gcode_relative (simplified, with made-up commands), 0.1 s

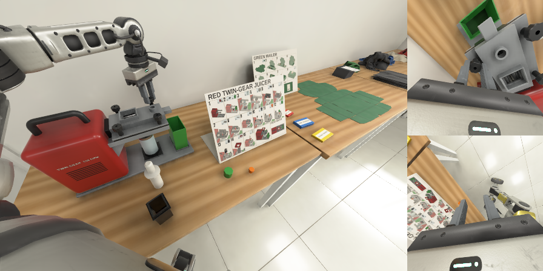R 380 -300 357, 0 1 -100, -91 -42 0, 38. L 505 371 243, 0 0 -100, -100 3 0, 25. Base. Head 18 45. Camera 118 25 513, 67 22 -71, 31 -95 0

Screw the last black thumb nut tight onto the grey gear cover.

T2 G91 G1 X0.1 Y0.0 Z0.0 A-0.1 B0.4 C-11.7 S0.4
